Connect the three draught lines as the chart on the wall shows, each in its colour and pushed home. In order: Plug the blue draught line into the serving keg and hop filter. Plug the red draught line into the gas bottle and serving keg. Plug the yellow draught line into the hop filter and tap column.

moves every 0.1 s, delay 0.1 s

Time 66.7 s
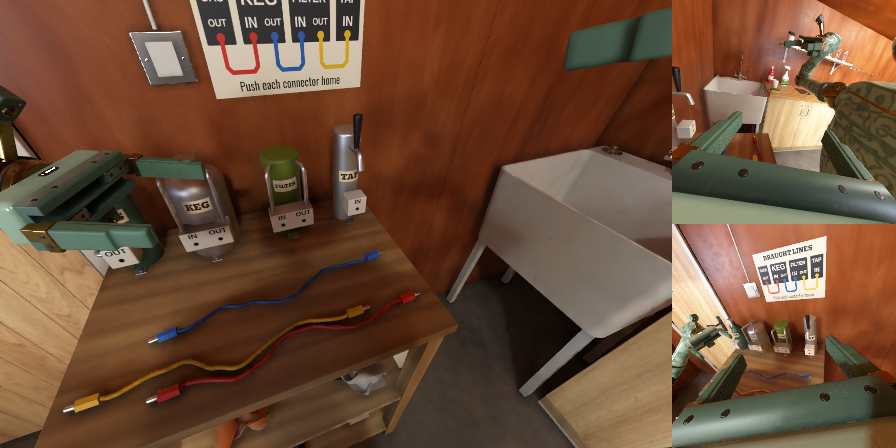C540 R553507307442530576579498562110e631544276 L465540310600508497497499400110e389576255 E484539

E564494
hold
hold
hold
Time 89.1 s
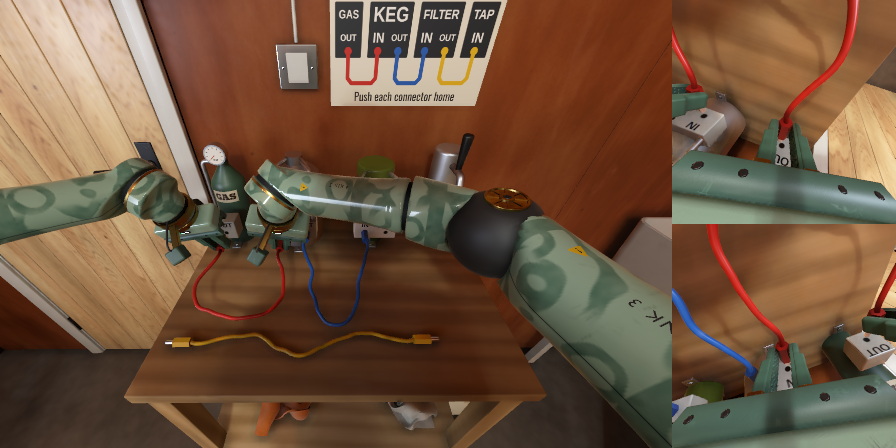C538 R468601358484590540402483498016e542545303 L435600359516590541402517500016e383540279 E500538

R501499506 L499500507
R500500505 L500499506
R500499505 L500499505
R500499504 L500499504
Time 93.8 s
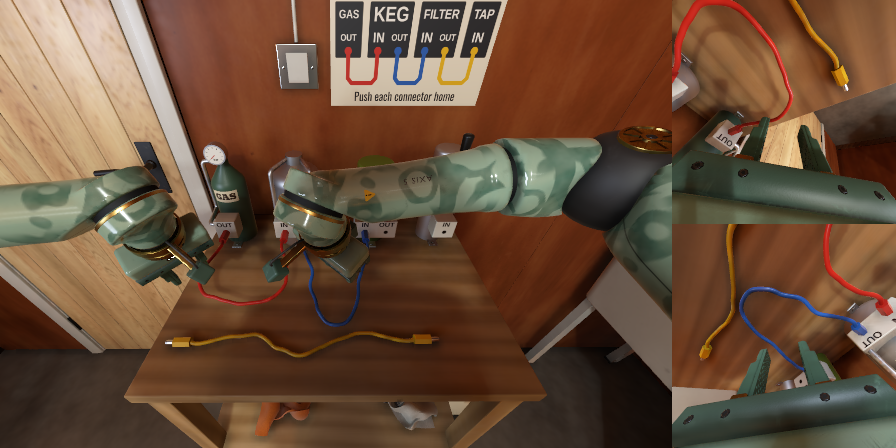C538 R504592331516592537427487567040e566530305 L433591331481591537429513431040e380532275 E500538

R536504477498518498500 L498503477498481501500
R537504477498519499500 L498503477498481502500
R537504478499519499500 L498504477498482502500
R535506479499519498500 L498506478498482501500
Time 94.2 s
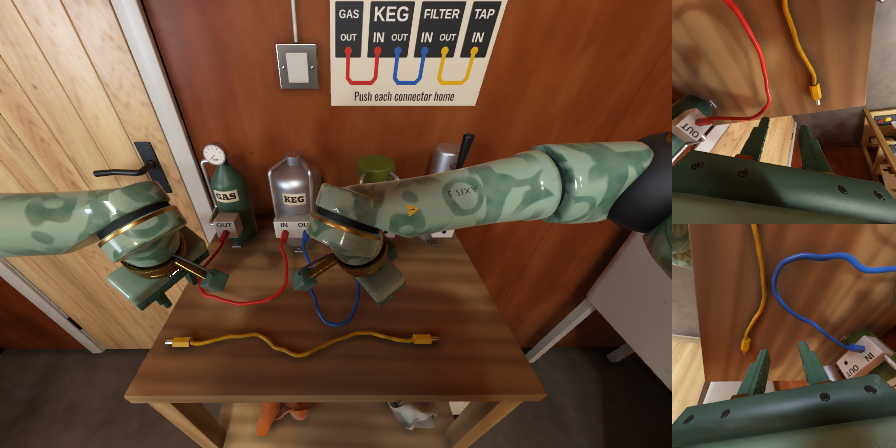C538 R519593321527592529447489584040e576530303 L432593321471591528451511414040e382531277 E500538

R532508481498519498500 L498508480499481501500
R529511483498519499500 L498511483499481501500
R526516486498519499500 L499514487498482502500
R520523492499518498500 L499522492498483502500
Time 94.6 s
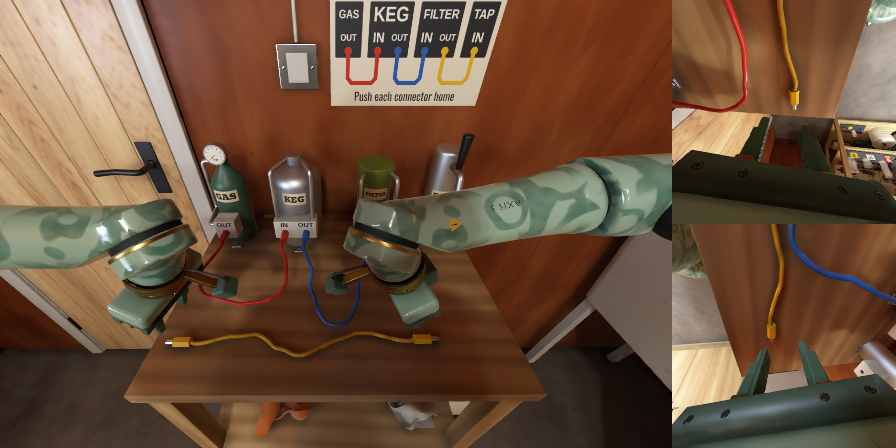C538 R533597314535592519472491596040e586532301 L431597313463591518477509403040e384532279 E500538

R512529499499516498500e504525501 L499528498499484501500
R505527502499511499500 L498527502499488500500
R502521502500506500500 L499521503500493500500
R501511501500503500500 L500510501
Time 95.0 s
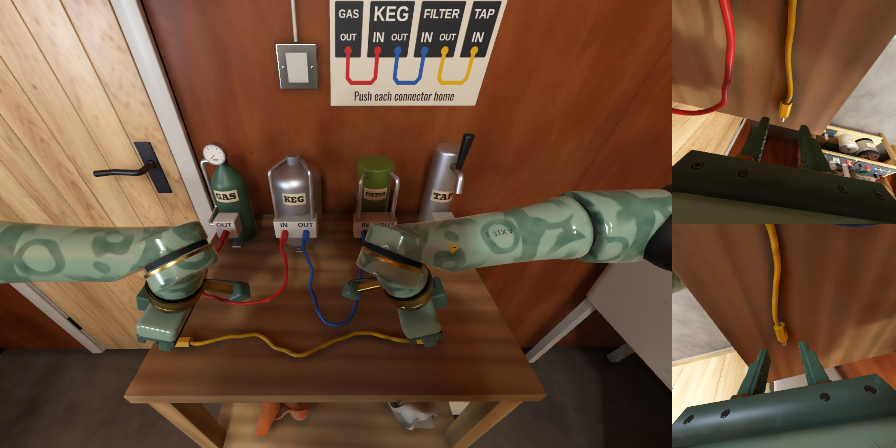C538 R539608312540591508495493600040e588541301 L430607311459591506499507400040e387539283 E500538

hold
L500500499
hold
L500500500
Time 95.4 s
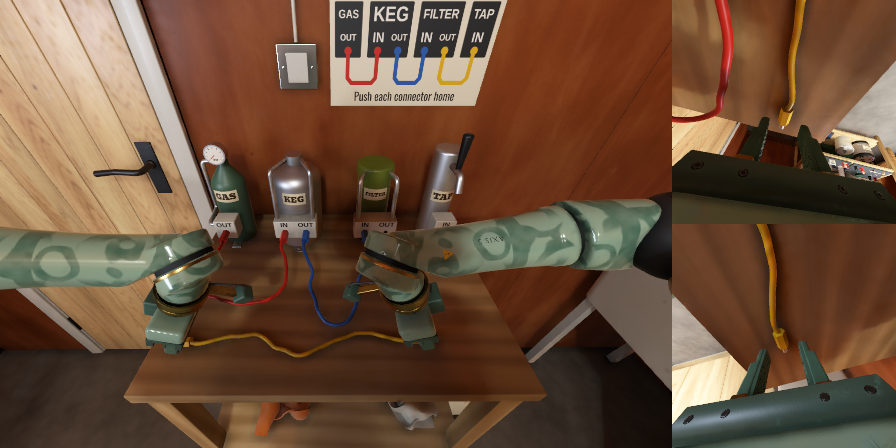C538 R540611313540591507498493600040e588543301 L430610312459591506502507400040e387541284 E500538

R499503499 L500503500
R499506499500499500500 L499507500
R499510499 L499511501
R500512499500499500500 L499512501499501500500
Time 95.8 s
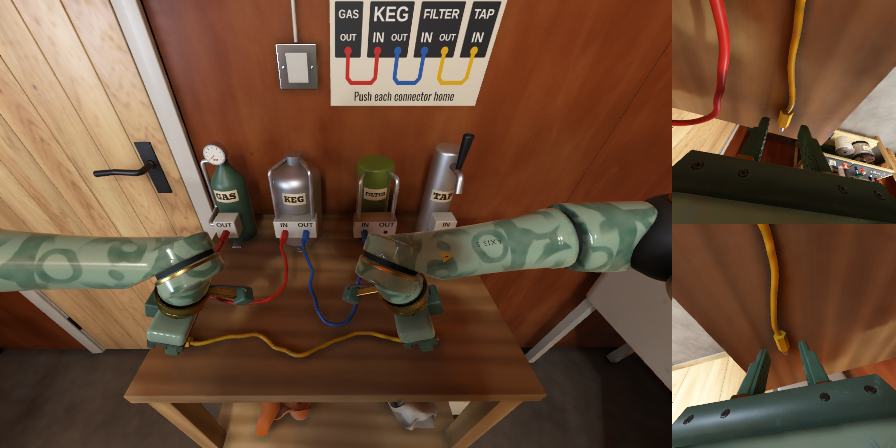C538 R539612313540591507497493600040e587544301 L430612312459591506501507400040e387542284 E500538

R500510499 L500510500
R500506500 L500507500
R500503500
L500500499
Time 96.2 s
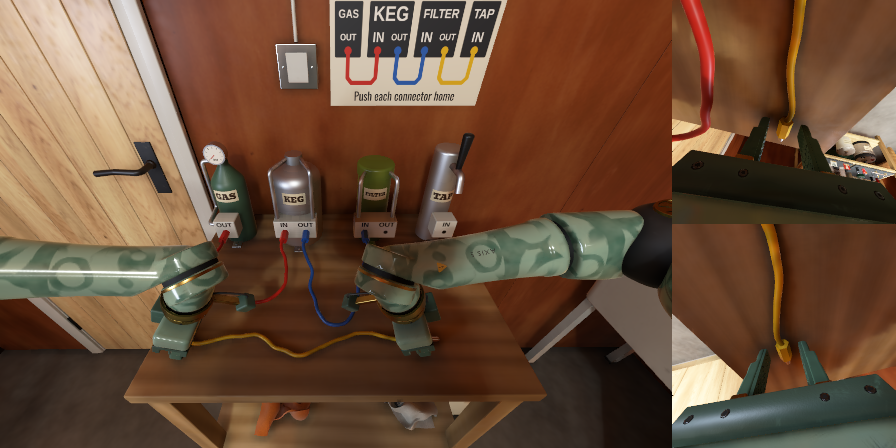C538 R539616312540591508496493600040e587547301 L430616312459591505501506400040e388544284 E500538

hold
R500499499501500500460 L500500499500500500460
hold
R500499500500500500500
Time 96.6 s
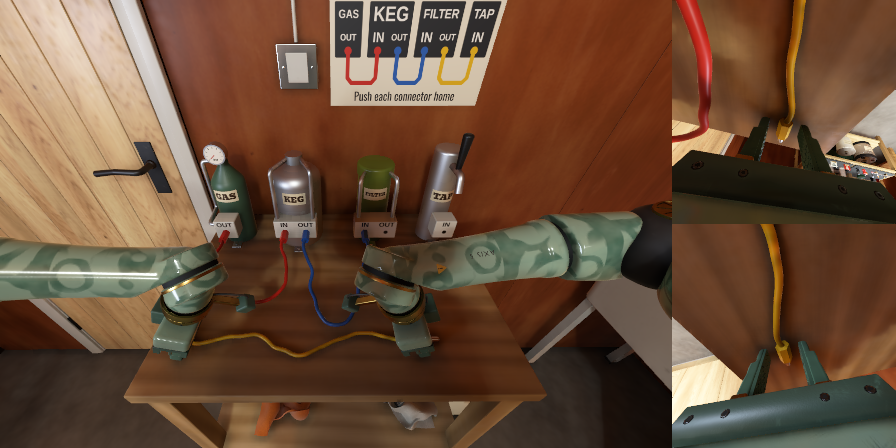C538 R539617312540591508496493600038e587547301 L430617312459591506501506400028e388544284 E500538

hold
hold
hold
R501491499500498500500 L501491500501502499500
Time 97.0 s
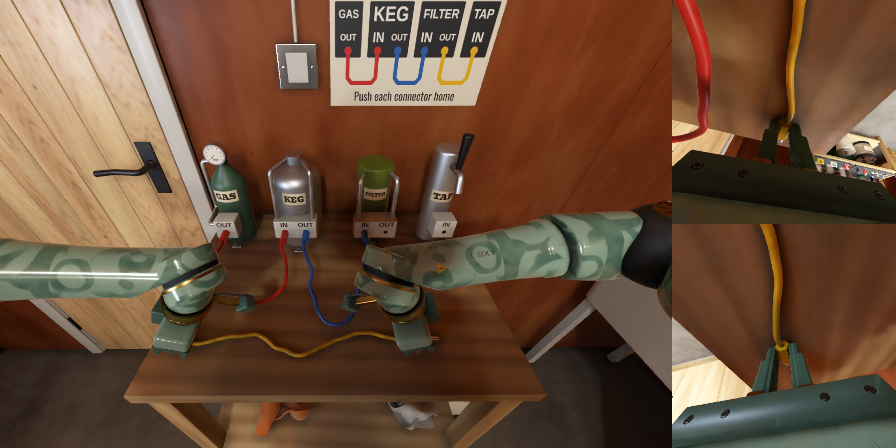C538 R539617313540591508496493600016e587547301 L430617312459591506501506400016e388544284 E500538

R502481500500495500500 L503481501501504499500
R507471502501491500500 L510470503501508500500
R513464505501488501500 L518464505500513500500
R519464508501485501500 L527465509500516499500
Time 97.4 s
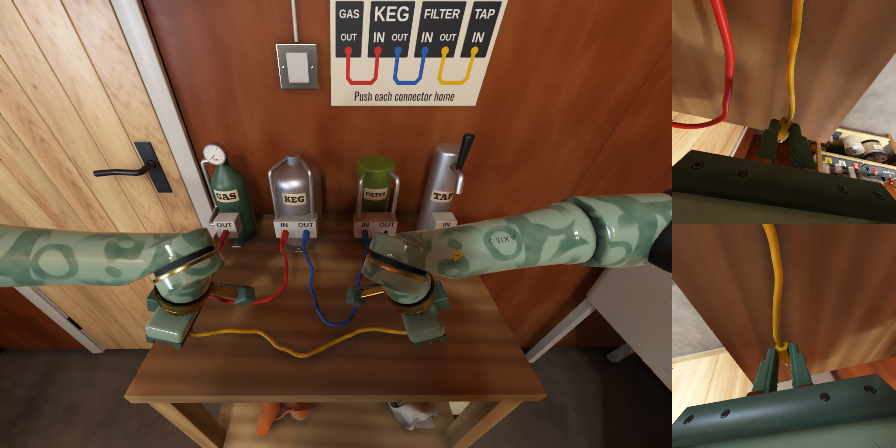C538 R541607313539591513486492599016e589541301 L433607313460591511491508401016e388540284 E500538

R522468511500483500500 L533469512501518499500
R523474513501482500500e530483481 L537473514501518499500
R523478514501482501500 L539477515501518499500
R522482515501482501500 L543482516501518498500
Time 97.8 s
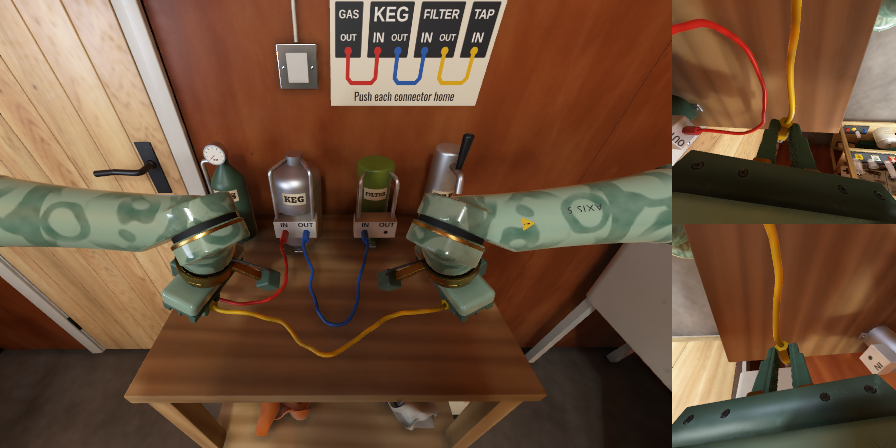C538 R551595319533592523461490592016e601530294 L448595319465592521466508406016e396531289 E500538

R520486517501483500500 L545487518502518498500
R517490519501483500500 L546491521502518498500
R514494520501482501500 L548494522502519498500
R511497520502482501500 L549497521501519498500e532504513
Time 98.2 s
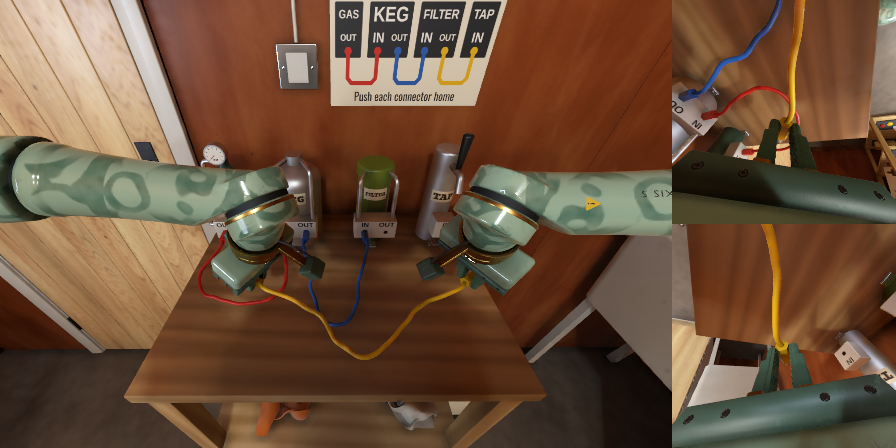C538 R559589327524592532439489578016e612528285 L467589327474592531442510419016e409527296 E500538

R509498520502482501500 L549499521501518498500e532508512
R506500518501482501500 L548501519502518498500
R503501516501482501500 L547502518502519498500
R502502515502482501500 L547503517502519498500
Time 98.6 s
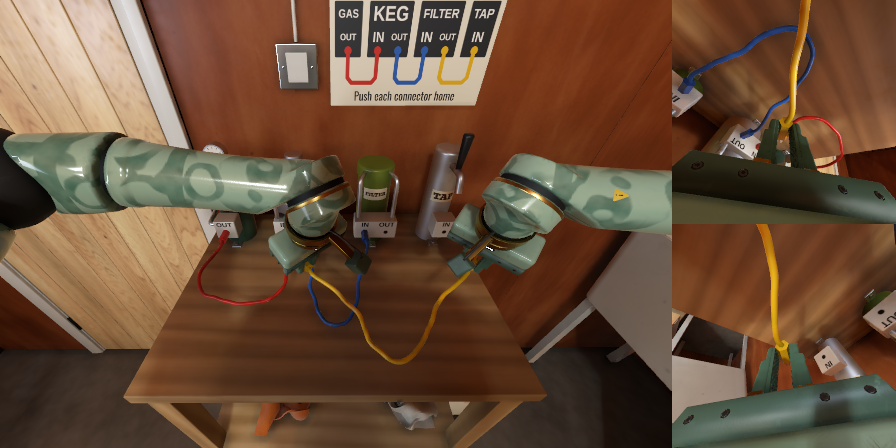C538 R562589335513591538420487558016e618530280 L488589336485591538422512438016e424528301 E500538

R500503514502482501500 L547504516502518498500
R500506514501482501500 L548506515502518497500
R500508513501482501500 L548508515501519497500
R501509515501483501500 L546511516501519498500
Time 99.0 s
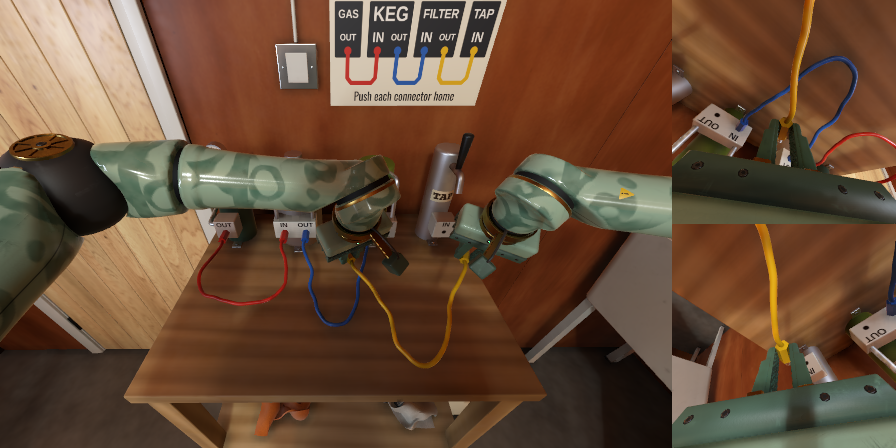C538 R562592342501591542407485534016e620533278 L509591343497591541409515462016e438532304 E500538

R501511518501483501500 L543512519502518498500
R500513524501482501500 L538513524502518498500
R499514527502483501500 L532514528502517498500
R499512524501488501500 L522512525502513498500
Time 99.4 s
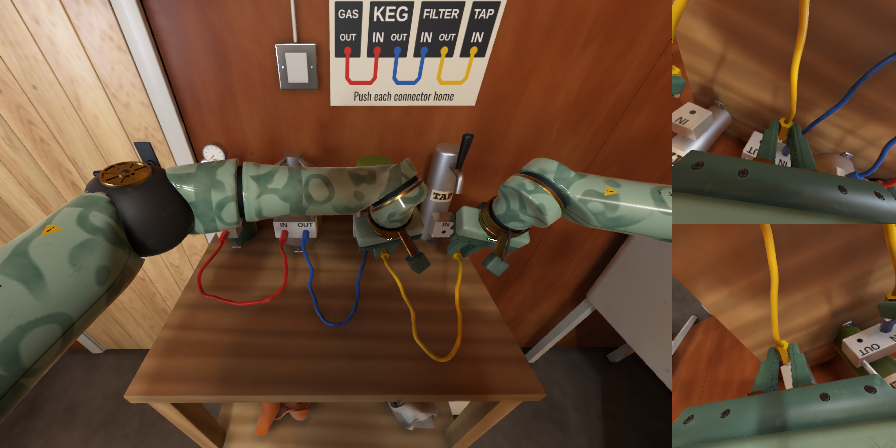C538 R562597351488590541402484508016e621537278 L526597352510591541402516488016e452538304 E500538

R500508517501492501500 L513508518502509498500
R500503509 L505504509
R500500502
R499499499500500500500 L499500500
